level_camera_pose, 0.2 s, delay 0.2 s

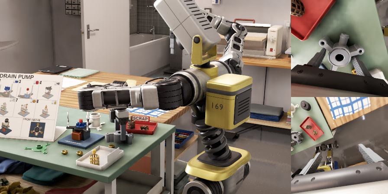R 166 345 2037, 0 100 0, 60 0 80, 110. L -108 673 1764, 0 100 0, 34 0 -94, 78. Base. Camera 704, 0 27 96, 100 0 0
R541586759500600500560500580110 L473668691500600500534500406078 B500500500

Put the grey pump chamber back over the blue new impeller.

L473668691500600500534500406038
